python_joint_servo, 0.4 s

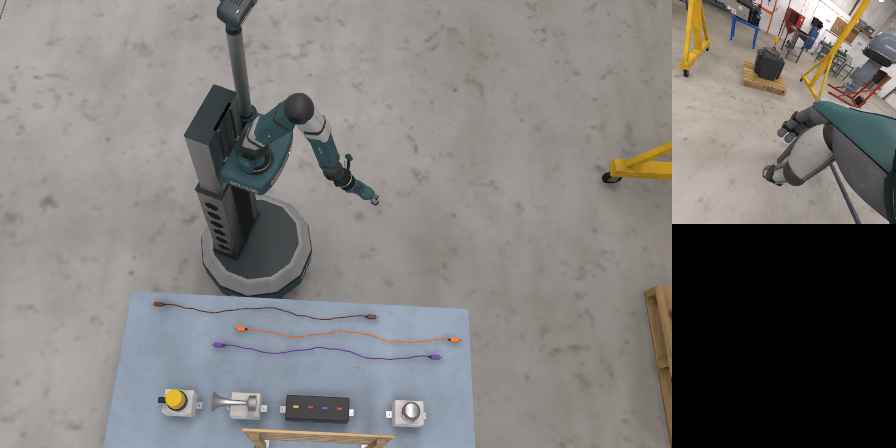R joints -6 24 141 -27 24, 493 77 966, 11 26 -96, 97 -22 5, 50, tips 15 15 124, 24 79 125, 7 79 125. Torso joints 709. Base. Camera 662 -1019 3116, -10 40 -91, 93 36 5
arm.servo_j([-0.112, 0.414, 2.461, -0.474, 0.422])
arm.gripper.move(0.050)
arm.move_thumb(0.015, 0.015, 0.124)
arm.move_index(0.024, 0.079, 0.125)
arm.move_middle(0.007, 0.079, 0.125)
torso.move(0.709)
base.move(0.000, 0.000, 0.000)

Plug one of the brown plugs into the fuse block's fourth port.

arm.servo_j([-0.107, 0.415, 2.457, -0.471, 0.418])
arm.move_middle(0.007, 0.080, 0.125)
base.move(0.093, -0.010, -0.217)
